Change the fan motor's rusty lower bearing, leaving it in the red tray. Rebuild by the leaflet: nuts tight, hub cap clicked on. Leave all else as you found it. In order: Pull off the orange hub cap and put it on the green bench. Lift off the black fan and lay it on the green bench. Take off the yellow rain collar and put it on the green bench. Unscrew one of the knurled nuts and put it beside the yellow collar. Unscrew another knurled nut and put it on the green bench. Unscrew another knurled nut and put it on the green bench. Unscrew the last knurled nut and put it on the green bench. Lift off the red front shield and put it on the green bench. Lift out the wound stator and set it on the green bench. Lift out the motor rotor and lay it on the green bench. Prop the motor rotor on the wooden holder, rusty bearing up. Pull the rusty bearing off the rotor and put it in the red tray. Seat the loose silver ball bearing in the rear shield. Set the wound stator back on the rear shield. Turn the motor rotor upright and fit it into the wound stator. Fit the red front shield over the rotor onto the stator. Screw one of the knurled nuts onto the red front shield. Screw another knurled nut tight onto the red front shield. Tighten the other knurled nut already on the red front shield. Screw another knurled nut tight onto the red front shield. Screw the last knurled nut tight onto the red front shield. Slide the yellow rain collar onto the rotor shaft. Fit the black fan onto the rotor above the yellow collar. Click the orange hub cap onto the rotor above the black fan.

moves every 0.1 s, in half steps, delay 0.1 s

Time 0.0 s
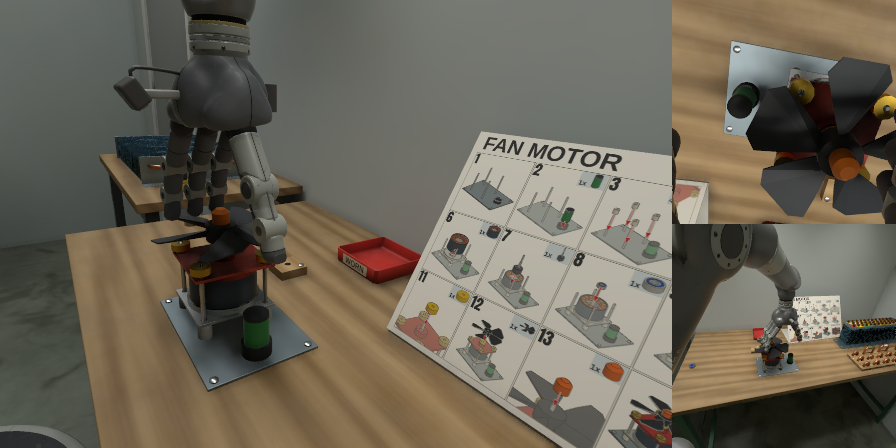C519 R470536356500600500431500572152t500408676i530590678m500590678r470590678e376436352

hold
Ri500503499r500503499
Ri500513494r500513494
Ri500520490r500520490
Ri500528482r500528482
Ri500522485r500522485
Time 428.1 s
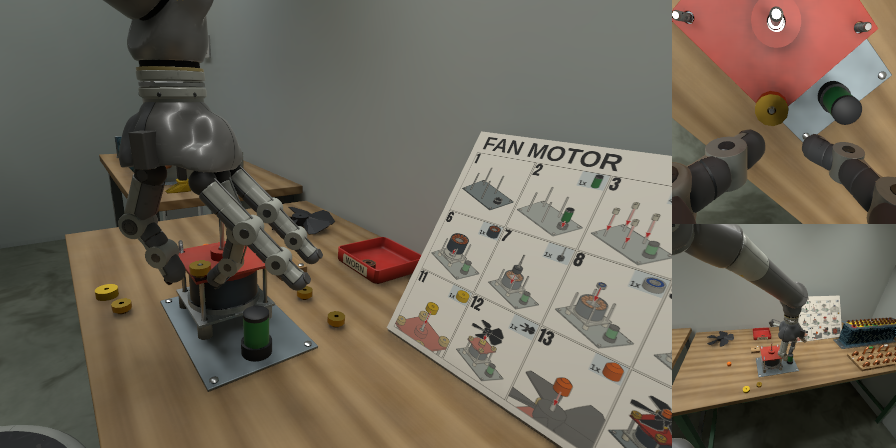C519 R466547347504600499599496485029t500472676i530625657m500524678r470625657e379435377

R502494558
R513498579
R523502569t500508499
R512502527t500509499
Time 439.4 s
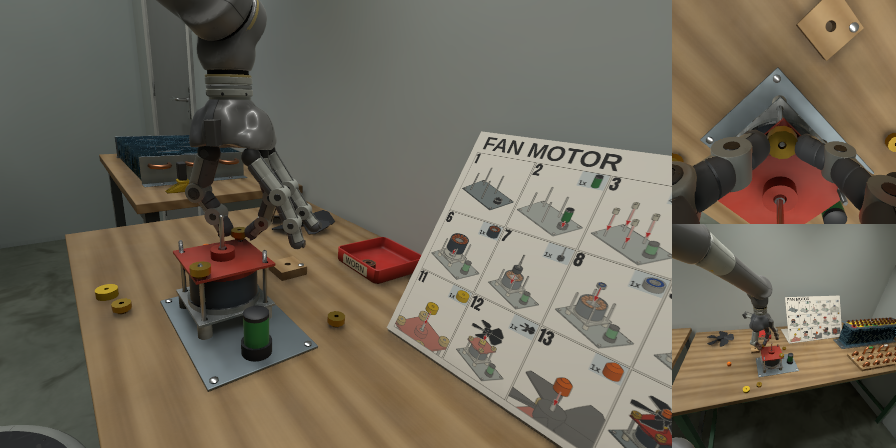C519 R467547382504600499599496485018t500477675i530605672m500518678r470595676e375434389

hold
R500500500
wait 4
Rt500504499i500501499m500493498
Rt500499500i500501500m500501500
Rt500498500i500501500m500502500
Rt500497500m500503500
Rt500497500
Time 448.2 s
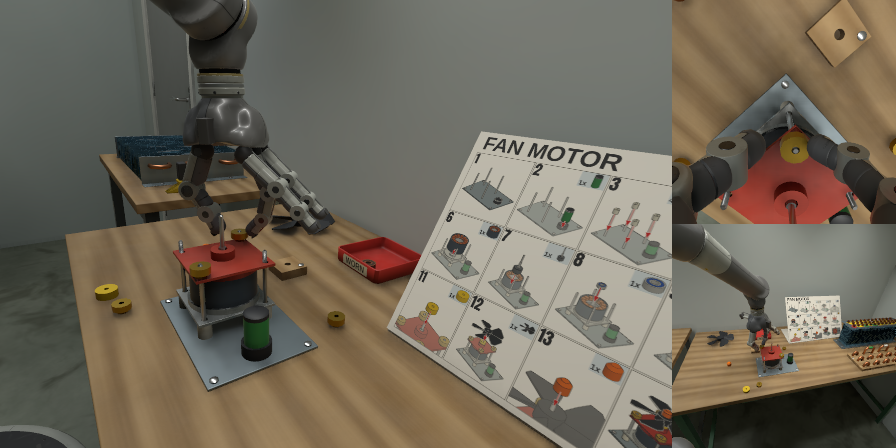C519 R463547379505600499599495486031t500474676i530625657m500528679r470625657e372432387

R553500482
R557506516
R521504541m500501500
R500498558
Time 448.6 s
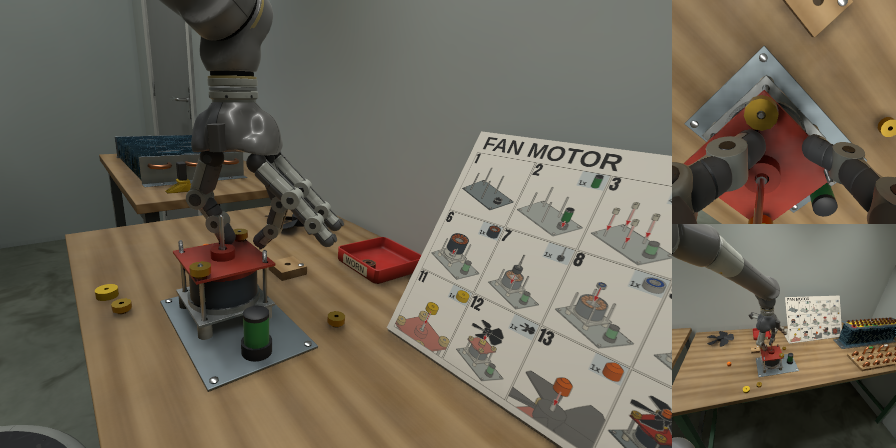C519 R471547376504600499599496485028t500473676i530625657m500524678r470625657e379436388

R513500581
R501500570
R453498523t500509498
R443494482t500503499m500499500
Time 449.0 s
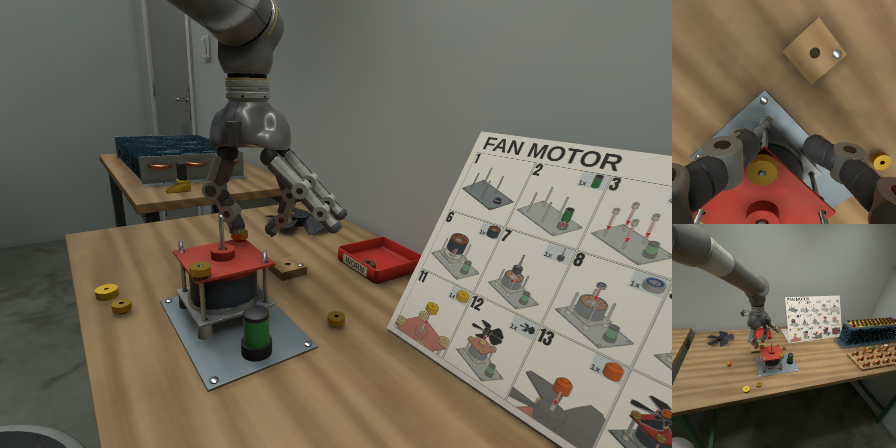C519 R469548389504600499599496486030t500472676i530625657m500525678r470625657e375434392

R477496457
R498504444
R489504427t500499500
R505502446m500495499
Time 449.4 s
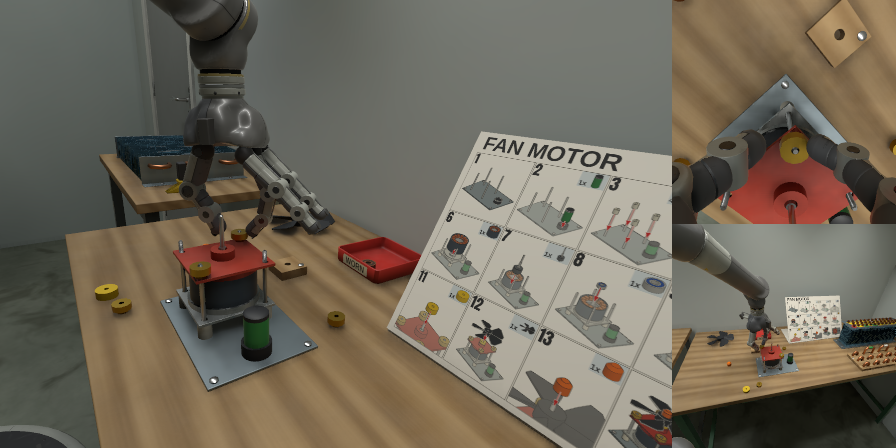C519 R463547380505600499599495486031t500474676i530625657m500528679r470625657e372432388

R551502483
R557504516m500499500
R523502541
R500498558
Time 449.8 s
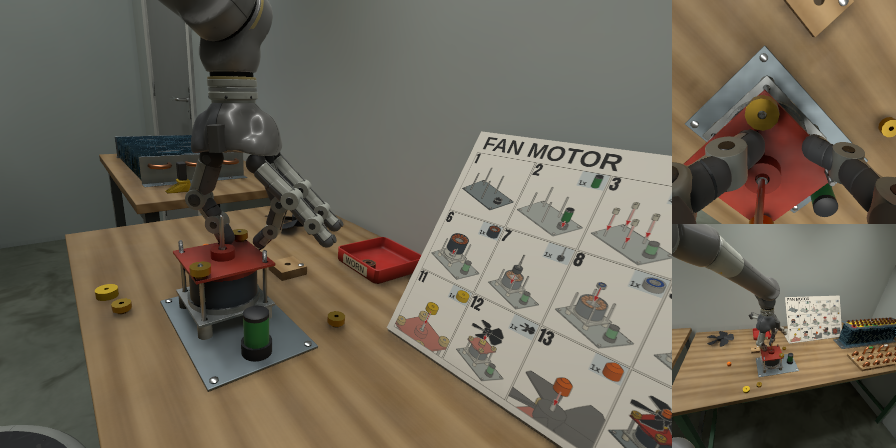C519 R470547377504600499599496485029t500472676i530625657m500524678r470625657e379436388

R511500581t500502500
R499500568t500508499
R453498523t500509498m500501500
R443494482t500503499
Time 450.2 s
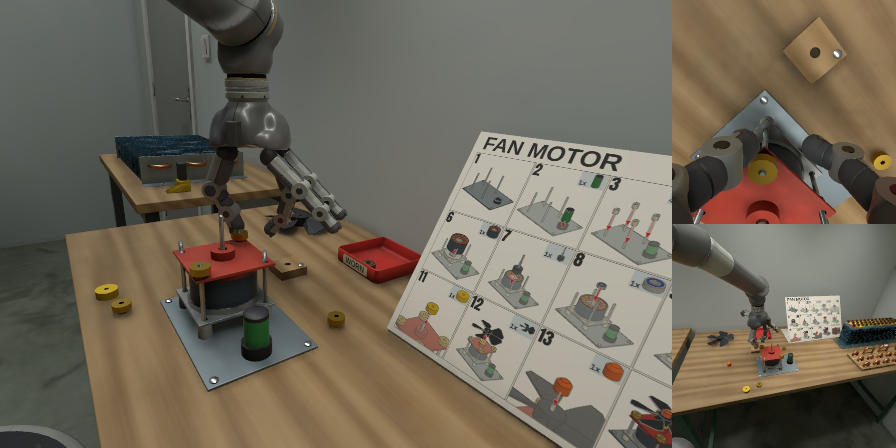C519 R469548389504600499599496486029t500472676i530625657m500524678r470625657e375434392

R477496459
R500502444
R489504427m500497499
R505502446m500495499
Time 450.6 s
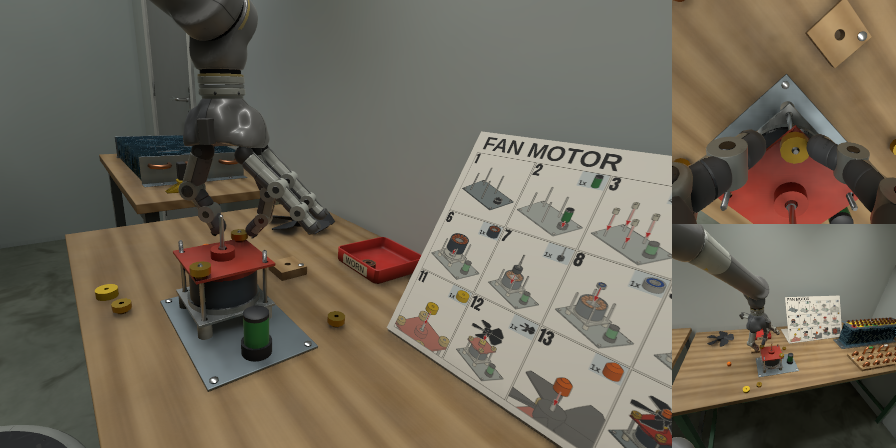C519 R463547377504600499599495485029t500474676i530625657m500526678r470625657e372432388

R551502483
R557506516m500499500
R523504541
R502498560
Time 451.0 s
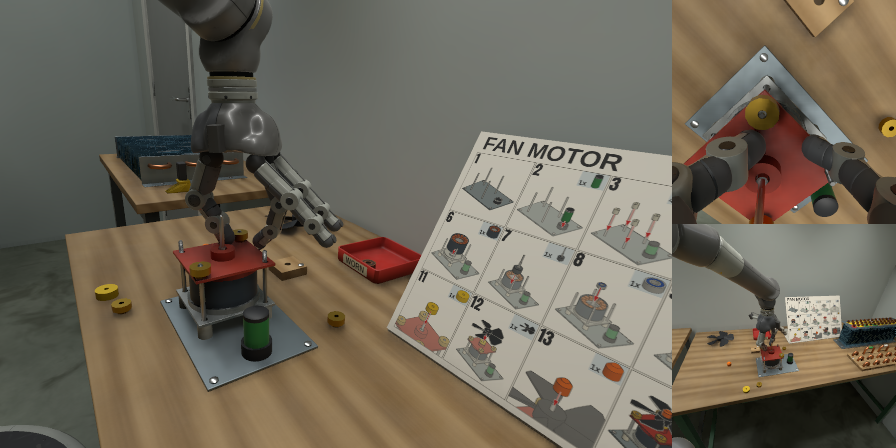C519 R471548376504600499599496485028t500473676i530625657m500524678r470625657e379436388

R511498581t500501500
R501500570t500507499
R460500525t500509498
R447494481t500503499
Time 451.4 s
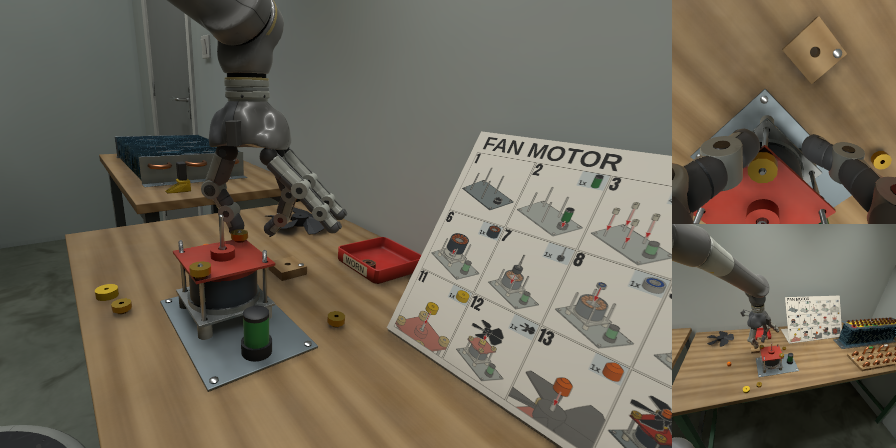C519 R469548389504600499599496486029t500472676i530625657m500524678r470625657e375435392

R475494458t500501500
R494502444
R485504431
R503504448
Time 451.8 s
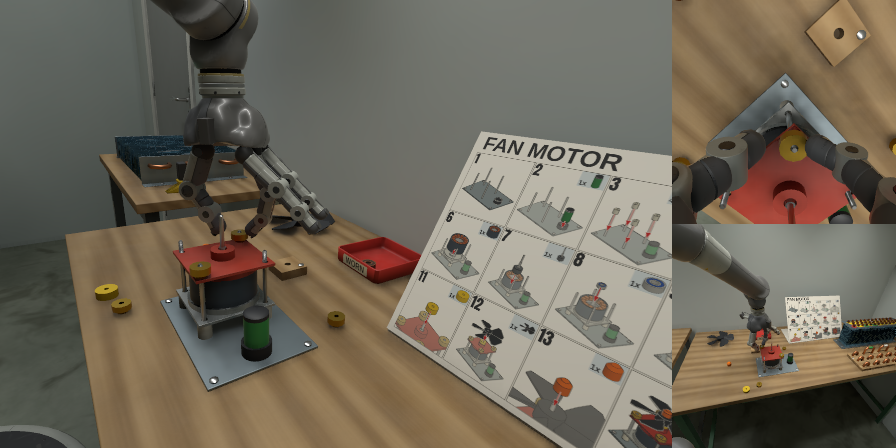C519 R464547379505600499599495486030t500474676i530625657m500527678r470625657e372432388

R547502483
R555506516
R523502541
R506498558
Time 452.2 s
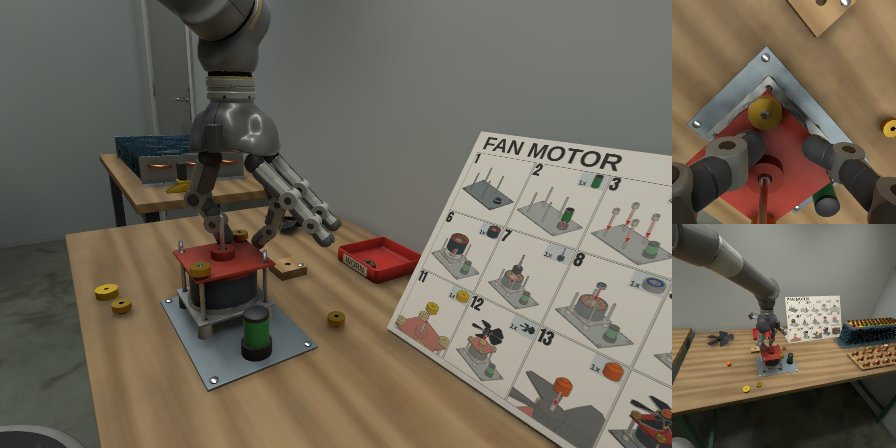C519 R470547376504600499599496485028t500473676i530625657m500524678r470625657e379436389

R515500579
R503502568
R460500525t500510498
R445494484t500504499
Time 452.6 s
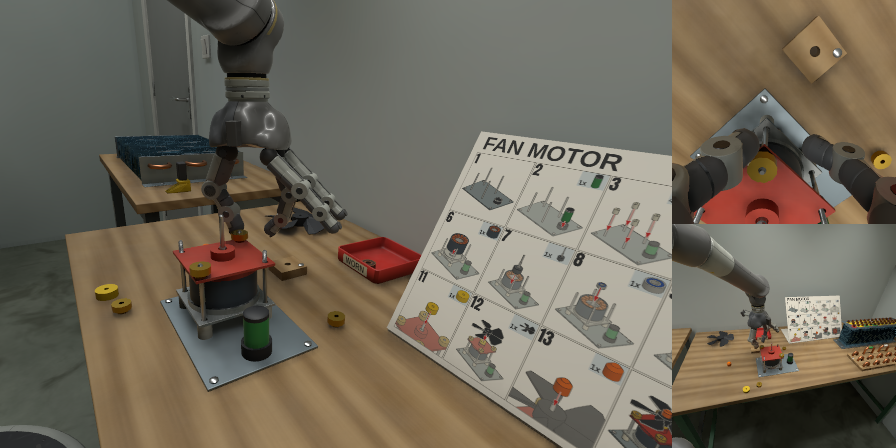C519 R469548389504600499599496486030t500472676i530625657m500524678r470625657e375435392

R473494460t500501499
R494502444
R487504431t500499500
R503504448
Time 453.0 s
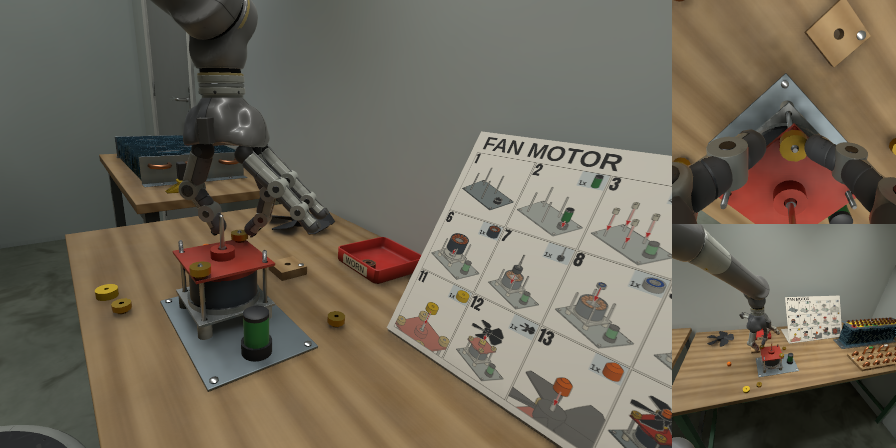C519 R463547379505600499599495486029t500474675i530625657m500526678r470625657e372432388

R547504483
R555506516
R525502540
R506498558
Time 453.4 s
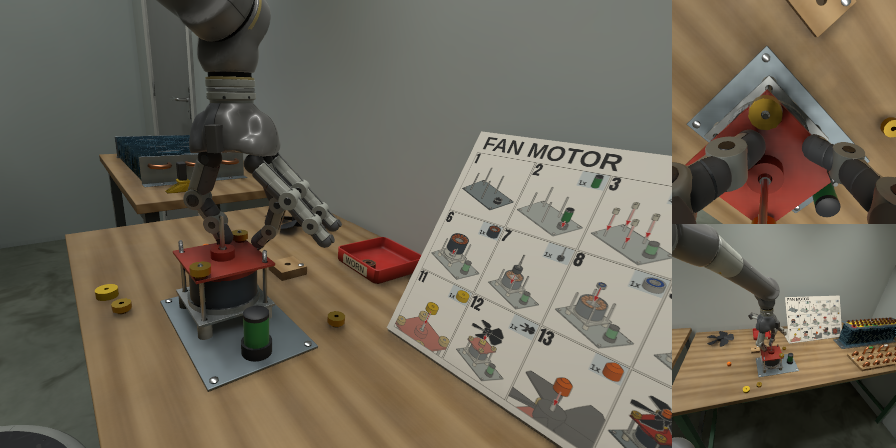C519 R470547377504600499599496485029t500473676i530625657m500524678r470625657e379436389

R513500581
R499502578t500505499
R462500535t500511498
R447494481t500505499
